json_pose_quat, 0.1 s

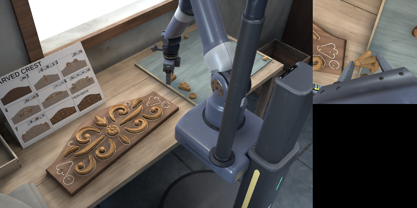R 446 -87 82, 0 -1 -100, 58 -81 0, 67. Base. Camera -435 801 1136, 53 -48 -70, -67 -74 0
{"arm": {"position": [0.446, -0.087, 0.082], "rotation": [0.002, 0.952, 0.305, -0.003], "gripper": 0.067}, "base": [0.000, 0.000, 0.000]}

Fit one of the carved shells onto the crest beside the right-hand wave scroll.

{"arm": {"position": [0.434, -0.028, 0.079], "rotation": [0.000, 0.979, 0.204, 0.000], "gripper": 0.058}}
